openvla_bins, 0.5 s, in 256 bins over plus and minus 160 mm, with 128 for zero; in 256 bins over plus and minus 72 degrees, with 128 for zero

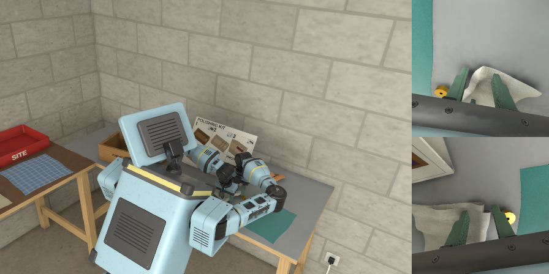R 180 301 1810, -8 89 44, 84 30 -45, 40. L 113 328 1755, 9 75 66, -85 -29 44, 40. Base. Camera 1137, 6 -88 -48

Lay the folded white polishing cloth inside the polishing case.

128 132 130 128 128 128 92 128 131 129 128 128 128 94 128 128 128
